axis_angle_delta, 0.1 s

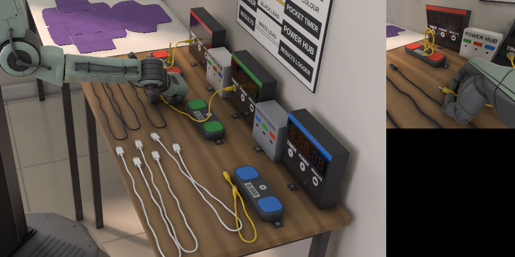R 304 404 777, -43 22 -88, 46 89 0, 1, tips 24 40 128, 25 69 130, 8 52 89, -13 48 80. Base. Camera 1005 -902 1702, -34 75 -57, 90 43 4

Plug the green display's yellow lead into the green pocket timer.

position: -0.1 -0.1 -0.4; rotation: -0.66 0.49 0.57 0.2; gripper: 0.0; thumb: -0.1 0.0 0.0; index: 0.0 -0.1 0.0; middle: 0.0 0.0 0.0; ring: 0.0 0.0 0.0
base: 0.0 0.0 0.0
